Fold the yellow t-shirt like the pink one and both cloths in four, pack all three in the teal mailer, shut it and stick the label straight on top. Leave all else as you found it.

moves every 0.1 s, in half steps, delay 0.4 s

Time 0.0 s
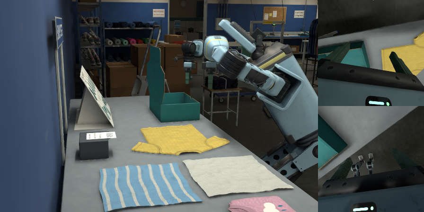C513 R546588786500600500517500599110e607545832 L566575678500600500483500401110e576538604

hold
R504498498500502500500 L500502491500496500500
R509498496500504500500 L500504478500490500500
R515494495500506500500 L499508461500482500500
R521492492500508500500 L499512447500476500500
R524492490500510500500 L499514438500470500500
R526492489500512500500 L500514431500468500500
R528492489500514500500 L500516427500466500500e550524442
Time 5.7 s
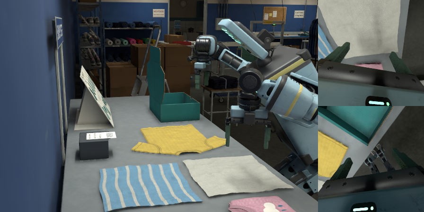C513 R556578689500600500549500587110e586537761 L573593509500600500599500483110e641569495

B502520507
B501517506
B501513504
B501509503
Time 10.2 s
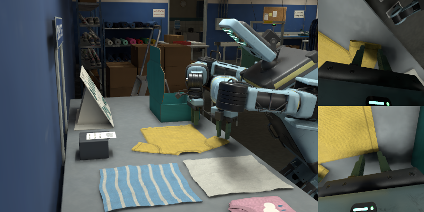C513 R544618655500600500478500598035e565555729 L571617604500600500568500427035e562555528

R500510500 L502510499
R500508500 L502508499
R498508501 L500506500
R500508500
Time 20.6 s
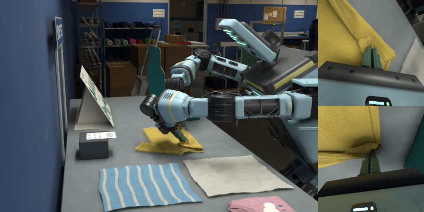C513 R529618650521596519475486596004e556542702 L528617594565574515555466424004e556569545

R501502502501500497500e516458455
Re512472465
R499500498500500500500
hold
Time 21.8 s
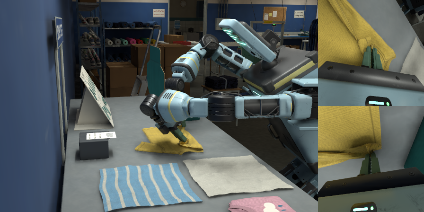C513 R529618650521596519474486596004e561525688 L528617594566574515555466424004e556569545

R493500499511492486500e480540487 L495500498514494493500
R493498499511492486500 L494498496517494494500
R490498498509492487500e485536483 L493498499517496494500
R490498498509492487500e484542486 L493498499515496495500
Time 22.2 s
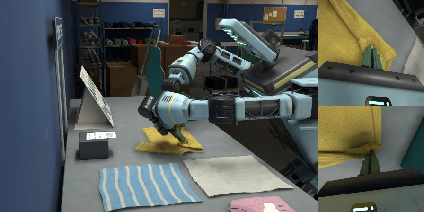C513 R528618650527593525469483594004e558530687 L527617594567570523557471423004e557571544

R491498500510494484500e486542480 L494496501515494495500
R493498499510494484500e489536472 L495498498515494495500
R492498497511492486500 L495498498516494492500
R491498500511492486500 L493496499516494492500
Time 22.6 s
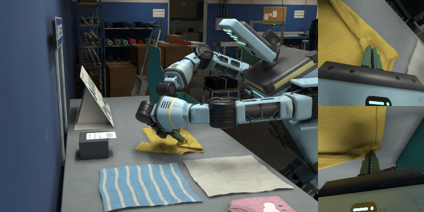C513 R526617649536587534462481590004e555538684 L525617593569564534559478422004e557574543

R491500500511492486500 L493496499515496495500
R491498500509492487500 L493498499515496495500
R493498499509492487500 L495498498515496495500
R493498499508494489500 L495498498512496497500
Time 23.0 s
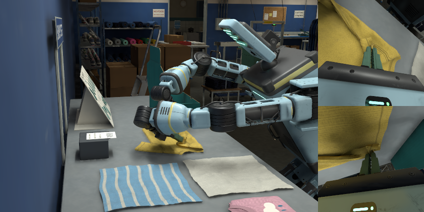C513 R525617649543580542455479587004e552546678 L524616593570556544561485422004e557577542

R496500500507496492500 L497498499507496496500
L500498500504498498500
L499500498
hold
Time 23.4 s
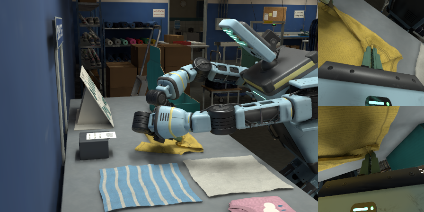C513 R523616649549572550448478583004e551553670 L523615593571547553563491423004e557580544

hold
L491502500495500504531
L481502498492500511500
L473502495489500514500
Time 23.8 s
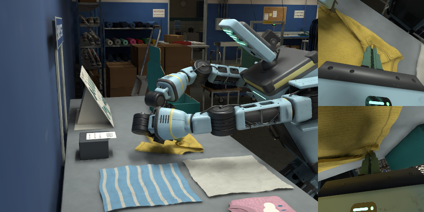C513 R523616649550569552447477582004e551555667 L522615592570545555564492424004e558581543

L468502493486500518500
L463500492484502521500
L462500490483504524500
L464496491485504525500e500476555
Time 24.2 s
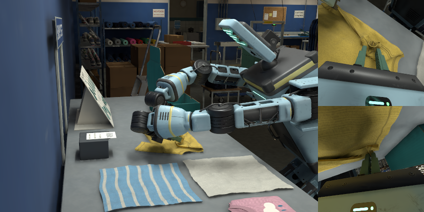C513 R522616649550569552447477582004e551555667 L519615592568551553565493424032e557579546

L479496493491502518500e500486531
R499500498 L492496497e500496509
Le500502500
L500502500500500500500
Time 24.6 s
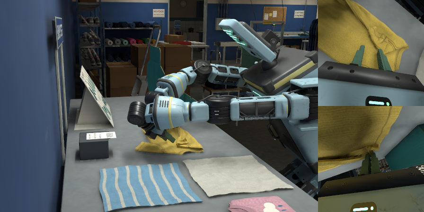C513 R522616649550569552447477582004e551555667 L512616590559567545565494424035e556574557

hold
hold
hold
hold
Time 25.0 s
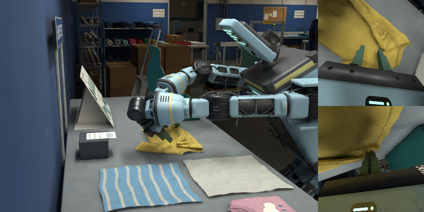C513 R522616649550569552447477582004e551555667 L510615590556571543565496424035e556572561

R490502498497498504524 L499498498496500502495e499492467
R480506496495498509500 L499496498495498504500e495484440
R470508493497496517500 L497492495492496506500
R464510491495496522500 L499492494490496507500
R463504489495502527500 L499490494487496511500
R465498488497508530500 L496488493486496512500
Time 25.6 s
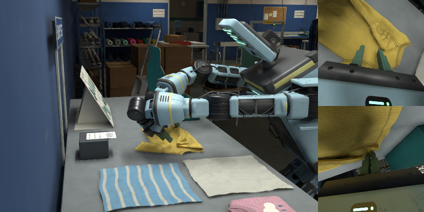C513 R522616649549570552447477581004e551555667 L510615590556572542564495424033e556572559

R470494488497510535500 L498488492486494512500
R477492489496512533500 L498488492487494511500
R483488488497516530500 L497488490487496509500
R489486487496518529500 L497488490485496510500
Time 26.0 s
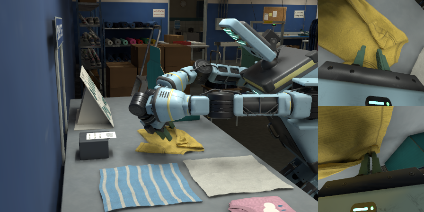C513 R514618647537578550450472582015e552554666 L510613589550578538567493426030e556567547

R494484487494520525500 L497488488486496512500
R497482486494524523500 L497486488486494512500
R498480483494526523500e506478522 L498486487487494511500
R497478484494524523500e504482522 L498486487488494512500
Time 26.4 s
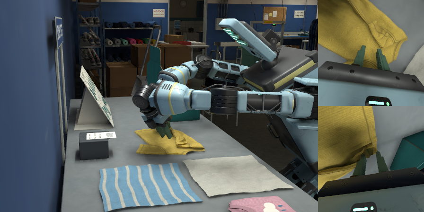C513 R509616644521586546466463586028e553548669 L509610587542585531570491429030e557562541

R497480484494524523500e502488523 L497484484488494512500
R497480486494526523500 L495482485491492513500
R498482487494526523500 L494484483491492513500
R497482488494524523500e504484518 L495484480491492513500
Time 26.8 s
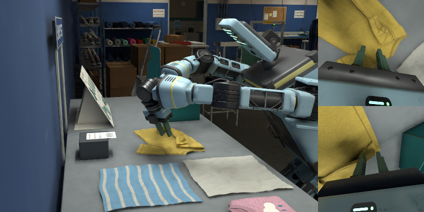C513 R508612641512591539489462592028e554542673 L509608584534591523574490433030e559556537

R496484491493524521500e501492520 L495484480491492513500
R495490494494526521500e503492514 L493484481491490513500
R496492495497528517500 L493488481491492513500
R497492499497532512500 L494492483491492513500
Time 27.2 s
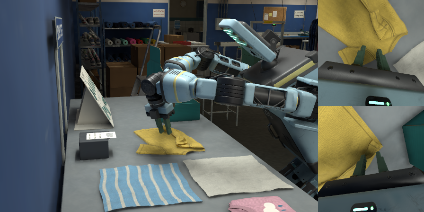C513 R507608638502594533513467594028e555538677 L508604581523596517578492438030e561551532

R496492500498534510500 L493496486492488511500
R496494500498532510500 L495498489493486508500
R496496500498532510500 L495500489494484505500
R496496500498532510500 L495500489494484505500
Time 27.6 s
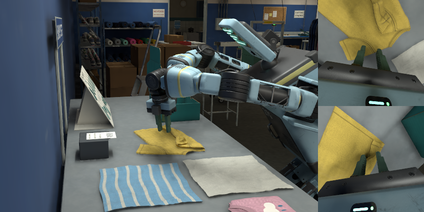C513 R507605636494595530535474590028e555536680 L507601577512599511583496444030e564547528

R495496498498532510500e496510502 L496500491493484504500
R495496498498532510500 L494500492493484504500
R496498500498530510500 L495500494495484503500
R497498499500526509500 L495498494495486504500
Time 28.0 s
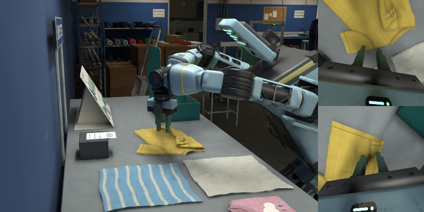C513 R506604636493595530559480578028e556536679 L505600574505600507588499453030e565545526

R497500499499522507500 L496500495495490504500
R497500499498516505500 L496500497496492502500e501490506
R498500501499508503500
R500500500 L500500500500498500500
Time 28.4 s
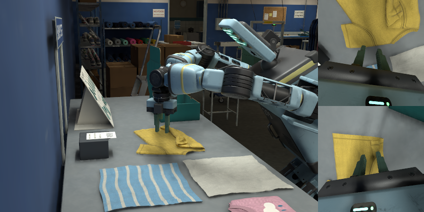C513 R505603636493595530577486562028e555537679 L504601572502600502593499464030e565543526

hold
hold
hold
B504505500
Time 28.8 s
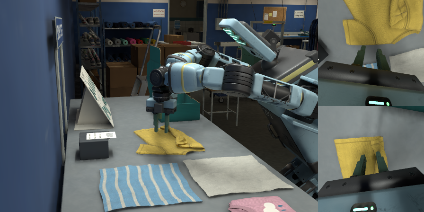C513 R504603636493595530584490553028e555536679 L503600572500600500595500470030e565542527

B510513500
B517521500
B521527500
B523528500
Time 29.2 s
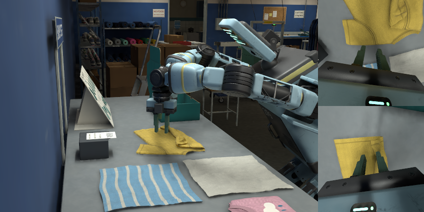C513 R504603636493595530584490553028e555536679 L504601572500600500595500470030e566542527

B521526500
B516520500
B509512500
hold
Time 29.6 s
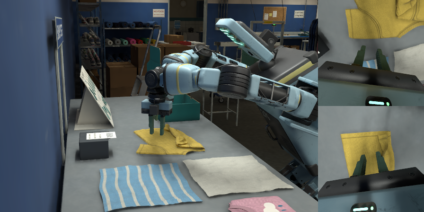C513 R498603628493595530584490553028e549536670 L498601563500600500595500470030e560542518

L503496505
hold
hold
hold
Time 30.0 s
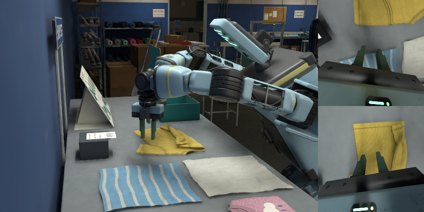C513 R491603618493595530584489553028e543536661 L490601553500600500595500470030e553542509

hold
hold
hold
Re505488493
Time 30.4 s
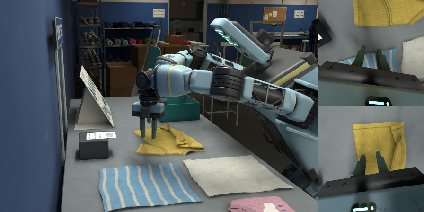C513 R492603619493595530584490553028e543536661 L491600554500600500595500470030e553542509

R500502500e513472480
Re519464475
Re517468472
R502500499e519470471
Re520472468
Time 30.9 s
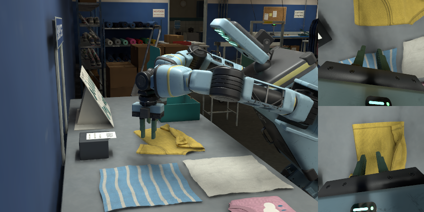C513 R492603618493595530584490553028e543536660 L491601554500600500595500470030e553542509

R501502502e517476467
Re518478469
hold
hold
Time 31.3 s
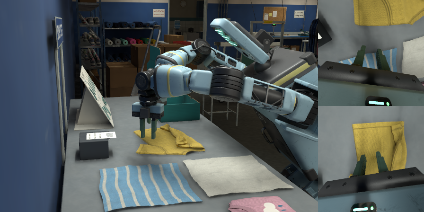C513 R492603618493595530584490553028e547528654 L491601554500600500595500470030e553542509

hold
R495504504500502500497 L499504507503494501495
R489508510e490512512 L495510513504486500500
R484514517498504501500e485518523 L493516521506478499500
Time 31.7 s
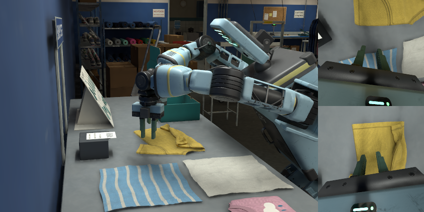C513 R492603618492595530584490553028e551524649 L491600554500600500595500470030e553542509

R477516522497506504500e483522528 L491520527507474501500
R475520526497506504500e481528534 L490522529508470503500
R475520526497506504500e481530534 L489524532510466502500
R473520527497506504500e482530531 L488526535512464501500
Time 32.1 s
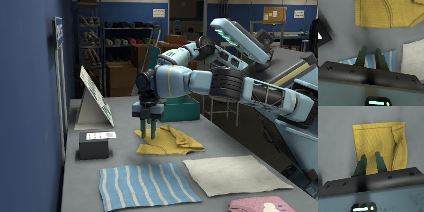C513 R491603619493595530585490552025e550525650 L491601555500600502597500475025e553542510

R471522527497506504500e485530529 L488526535512464501500
R471522527495506504500e485530529 L487524533510466502500
R473522527495506504500e485532529 L487526533510466502500
R474518524498506505500e486534527 L489522532510468502500
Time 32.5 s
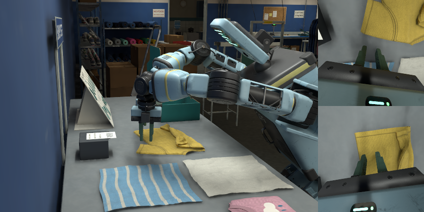C513 R486608625492596528587493549025e546531656 L488606562498600508600502497025e551545512

R479518521499506503500e488534521 L491520527509472500500
R482514518499504503500e495522516 L493516521507478501500
R486510513499502503500e496514511 L493512517505484502500
R492504506e497512508 L495506509503490501500
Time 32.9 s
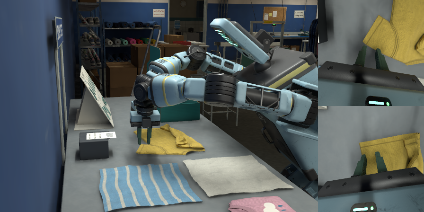C513 R479612631491596526589497545025e542538663 L486612569495599514597501524025e549548515

Re500506504
L500498500
hold
hold
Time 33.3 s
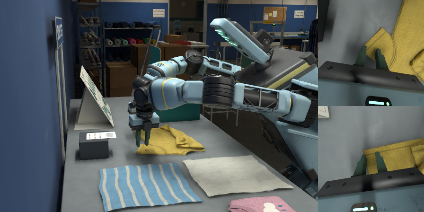C513 R475615635489596525591499542025e540543666 L484615574492598519591500540025e548550517

hold
Re505490496
Re505484488
R502500499e506478481
